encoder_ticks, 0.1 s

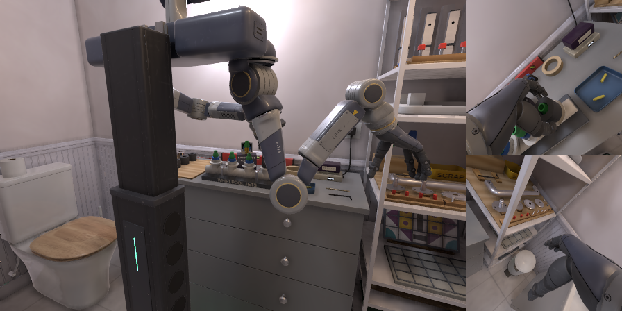R joints 103 29 -30 118 22 -105 1, 209 -566 188, 0 1 -100, 50 -87 -1, 96, tips 15 -12 123, 21 106 124, 4 106 125, -13 107 122, -28 104 102. L joints -7 74 -91 86 37 -89 94, 445 -125 124, 0 -1 -100, -100 1 0, 58, tips 15 -10 124, 24 -83 125, 6 -83 125, -10 -40 66, -21 -39 59. Torso joints 682. Base. Camera -524 -485 388, 85 47 -24, 48 -88 -1
3222,2373,1709,3396,2296,855,2060,96,15,-12,123,21,106,124,4,106,125,-13,107,122,-28,104,102,1966,2885,1012,3026,2465,1031,3117,58,15,-10,124,24,-83,125,6,-83,125,-10,-40,66,-21,-39,59,682,0,0,2048

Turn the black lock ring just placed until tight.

3222,2374,1709,3398,2296,852,2062,96,15,-12,123,21,106,124,4,106,125,-13,107,122,-28,104,102,1888,2874,1050,2945,2470,908,3256,58,15,-9,124,24,-83,125,6,-84,125,-10,-40,65,-21,-39,59,681,0,0,2048
